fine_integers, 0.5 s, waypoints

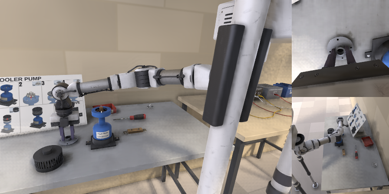R 640 497 21, 0 0 -100, -5 -100 0, 29. Base. Camera -93 407 441, 88 -36 -31, -36 -93 4
64028,49691,2149,31377,-843,61,2888,0,0,0

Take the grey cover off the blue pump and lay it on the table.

63997,49677,1831,31381,-832,70,4588,-11,3,0
